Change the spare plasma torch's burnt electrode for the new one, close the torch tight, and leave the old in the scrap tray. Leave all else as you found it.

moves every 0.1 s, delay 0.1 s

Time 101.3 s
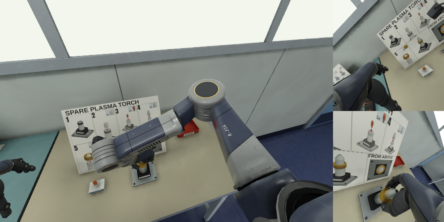C539 R477627325500600500537500593036t515522624i523573625m506572625r490540561l479540555e537548328 L400600289500600500528500404096t515512623i521394624m504394625r487393622l472396602e388601210

R500499500501447500500t500515497l500500498
R500499500501448501500t500517496i499492498m500493498r500501497l500501498e550489499
R500498500500448501500t500515497i499494499m500494498l500501498
R500498499500448501500t501517497i499493499m500493498l500501498e550488491
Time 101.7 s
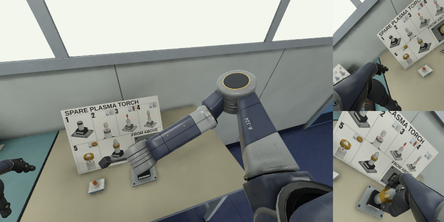C539 R477627325500600500459500591036t515521624i523572625m506572625r490541558l479541553e558544328 L399600289500600500528500404096t515512623i521394624m504394625r487393622l472396602e388602210

R500498499500456501500t501517496r500501499
R501498499500466501500e520485490
R500499499500471501500r499501499
R500499499500473501500e510495495
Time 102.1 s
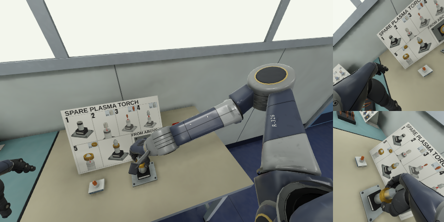C539 R477627325501600500414501550036t515522624i523573626m506572625r490542557l478541551e569537324 L399600289500600500528500404096t515512623i521394624m504394625r487393622l472396602e388602209

R500498499500475501500t500511498i500494499m500494499r500501499e510503498
R500498499500476501500
R500498500501477500500m500494498e514527504
R500498499501477500500m500495498
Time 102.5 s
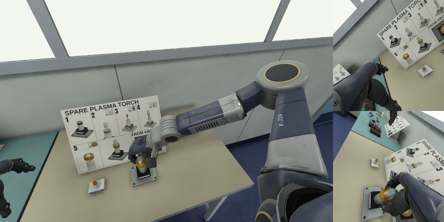C539 R477627325500600500401500515036t515521625i524573626m506572626r490543556l478541551e574543324 L399600289500600500528500404096t515512623i521394624m504394625r487393622l472396602e388601210

R501499499500474500500t499513497m500495498
R501499499500467500500t499515497i499493499m500494498e503543505
R501498499500462501500t499517496i499492498m500493497
R500498499500457501500t499516496e479530508
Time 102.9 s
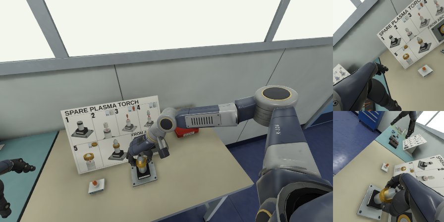C539 R477627325500600500404500472036t515522624i524573626m506572625r490543556l478541551e576561326 L399600289500600500528500404096t515512623i521394624m504394625r487393622l472396602e388602210

R500499499501452500500
R501498498501448500500e455514510
R501498498501447500500
R501499498501447500500e447498505
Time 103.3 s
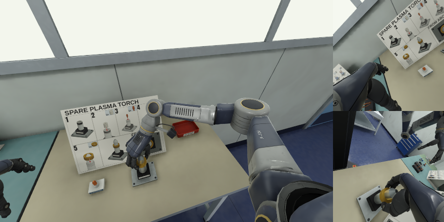C539 R477627325500600500448500415036t514522624i524573625m506572625r490543556l478541551e558568330 L399600289500600500528500404096t515512623i521394624m504394625r487393622l472396602e388602209

R501499498501448500500
R501498498500461500500
R502498498500482499500
hold
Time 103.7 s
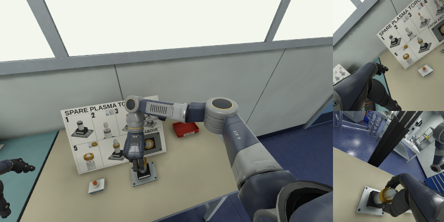C539 R477626325499600499509499400036t514521624i524572625m506572625r490543556l478541551e543567330 L400600288500600500528500404096t515512623i521394624m504394625r487393622l472396602e388601209

hold
R502499499500500500500
hold
hold
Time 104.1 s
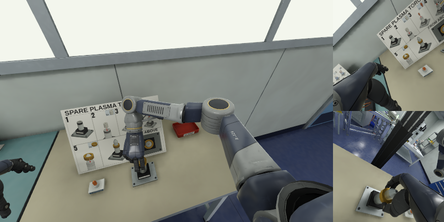C539 R477626325500600499511499401036t514521624i524572625m506572625r490543556l478541551e542568330 L400600288500600500528500404096t515512623i521394624m504394625r487393622l472396602e388601209

hold
hold
R501499499500500500500
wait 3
R502499499501502500500t501511498i500495499m500496499
R502498498501505500500t500502500i500499500m500499500
R502498499501514500500t500499500i500501500m500501500
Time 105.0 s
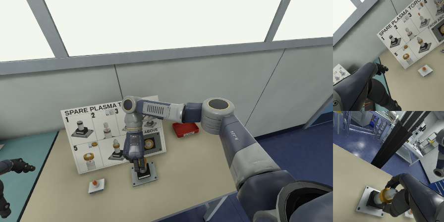C539 R477626325500600499508500400036t514521624i524572625m506572625r490543556l478541551e544567330 L400600289500600500528500404096t515512623i521394624m504394625r487393622l472396602e388601209

R502499499500524500500t500498500i500503500m500502500
R502499500500536500500t501497500i500504500m500503500e535503500
R502499500500545500500m500503500
R502499500500549500500r500499501l500499501e549499494
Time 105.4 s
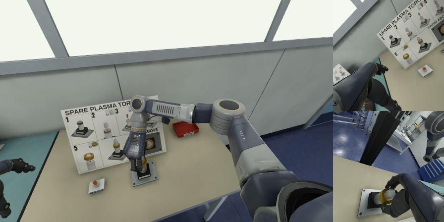C539 R477626325500600500457501410044t514517624i524576625m506575625r490543556l478541551e558569330 L400600289500600500528500404096t515512623i521394624m504394625r487393622l472396602e388601210

R501499500500550501500r500497503l501498503e546492492
R501499500500550501500t501499500m500501500r500498506l501498505
R501500500500549501500e534478490
R501499499499542501500t501500500r500500503e518464493
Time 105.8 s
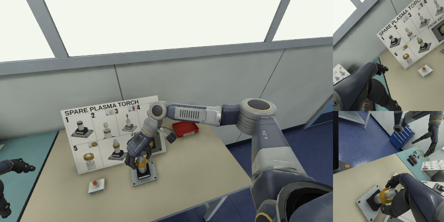C539 R477626325501600500411501455045t515516624i524577625m506577625r490540561l479539555e575562327 L399600289500600500528500404096t515512623i521394624m504394625r487393622l472396602e388601210

R501499499500534500500r500500502l500500502
R501500499500531500500i500501500r500500502e493451495
R500500499500529501500r500500502l500500502
R500499498500526500500r500500502l500500502e486468496
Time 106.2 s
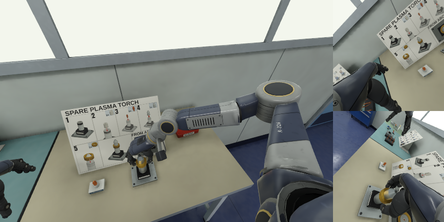C539 R477626325500600500401500512046t515516624i524577625m506577625r490540564l479539558e573541324 L399600289500600500528500404096t515512623i521394624m504394625r487393622l472396602e388601210

R501500497499524500500r500500502e495497501
R502501499499524500500e502518505
R502500500500529500500e502536508
R501499500500538500500e493540511
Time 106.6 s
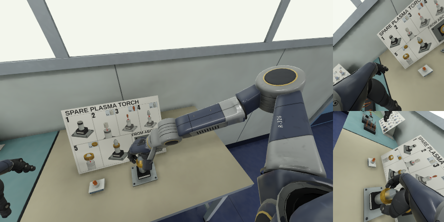C539 R477627325501600499410501543046t515516624i524577625m506577625r490540566l478539559e573547326 L399600289500600500528500404096t515512623i521394624m504394625r487393622l472396602e388602210

R500499500500545500500
R499499500500548500500e458516512
R499500499500550499500
R500500499500551499500e442508505
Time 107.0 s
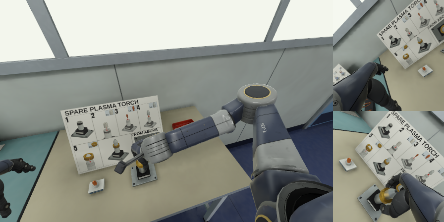C539 R477627325499600499457500590046t515516624i524577625m506577625r490540566l478539559e558558330 L399600289500600500528500404096t515512623i521394624m504394625r487393622l472396602e388602210

R502501499500550499500e444505500
R502500499500550498500e450499497
R502500498499550498500e451485492
R501500498499551498500e453471487
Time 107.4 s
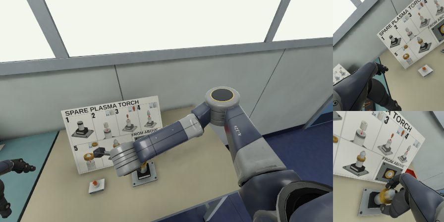C539 R477626325499600500531501595046t515516624i524577625m506577625r490540566l478539559e536555329 L399600289500600500528500404096t515512623i521394624m504394625r487393622l472396602e388601210

R500499498500543499500e462472486
R500498498500523500500
hold
hold
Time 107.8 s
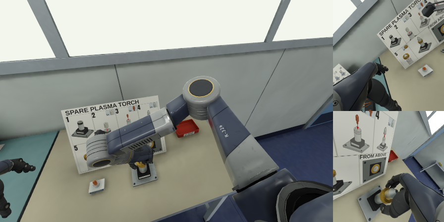C539 R477626325500600500572500569046t515516624i524577625m506577625r490540566l478539559e527549326 L400600289500600500528500404096t515512623i521394624m504394625r487393622l472396602e389601210

hold
R501499500t500507500i500494500m500493500
R501499500500499500500t500512500i500488500m500488500
R501500500500498500500t500502500i500499500m500499500
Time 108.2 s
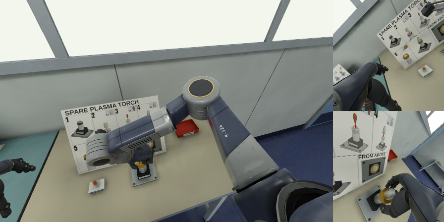C539 R477626325500600500572500569039t515520625i524574625m506573625r490540566l478539559e527549326 L400600289500600500528500404096t515512623i521394624m504394625r487393622l472396602e388601210

R501500499500498500500t500506499i499499500m500500499r500500499
R501500499500497500500t501513497i499496499m500497498r500500497l501500497
R501500499500492500500t501516496i499493498m500494498
R501499500501476500500t501514497r500500497e511488501
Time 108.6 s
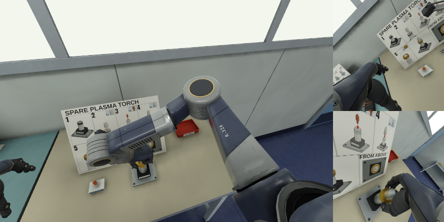C539 R477626325500600500569500573036t516522624i524574626m506573625r490540564l479539557e528548326 L400600289500600500528500404096t515512623i521394624m504394625r487393622l472396602e388601210

R502499501501459501500t500515497i499490498m500492498r500500497l501500498
R501499500500451501500l500501498e532482503
R501499500500450500500i499491499r500500497l500500498
R501499500501450500500t501516496i499492499l500500498e542485501
